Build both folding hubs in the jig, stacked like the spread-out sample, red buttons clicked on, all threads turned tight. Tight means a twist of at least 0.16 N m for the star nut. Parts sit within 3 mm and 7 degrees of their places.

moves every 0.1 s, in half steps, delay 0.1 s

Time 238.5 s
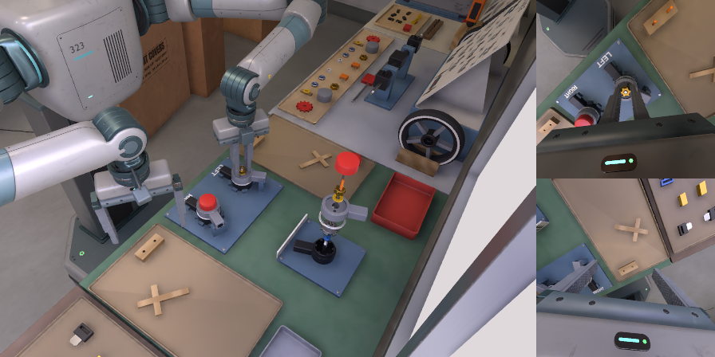C547 R443675371500600500406500467128e372602325 L489694435500600500591500541022e528611508

hold
L500498502500502500510
L500498502500502500507
hold
hold
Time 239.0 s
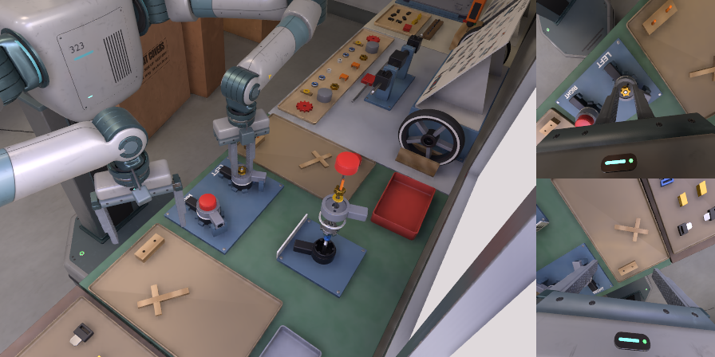C547 R443675371500600500406500467128e372602325 L489694435500600500592500540029e528611508

L498498502
L498488502
L499476504e499482504
L501464518500502500500
L503462539500508500500
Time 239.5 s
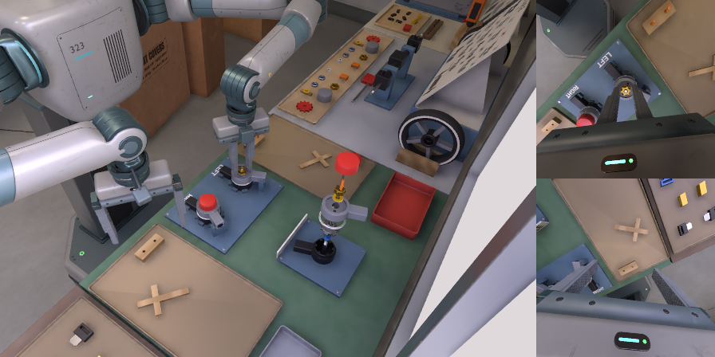C547 R443675371500600500406500467128e372602325 L489692435500600500592500539028e528610508

L508470583500520500500
L513482624500530500496
L518492657500538500500e509504662
L518500669500540500500e500510677
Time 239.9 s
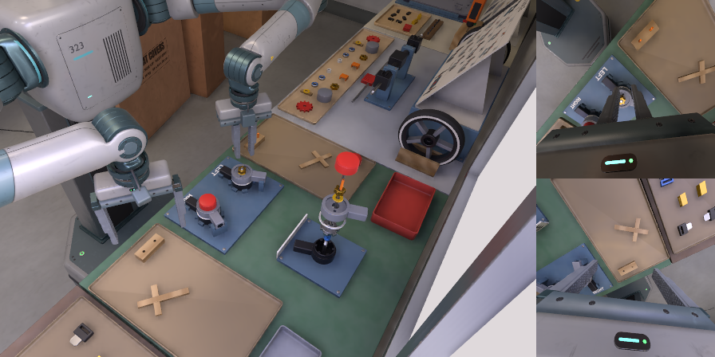C547 R443675371500600500406500467128e372602325 L491688447500600500596500530024e529607518

L516512657500538500500e490518663
L512528630500532500500e486524640
L507540590502522500500
L505546556502514500500
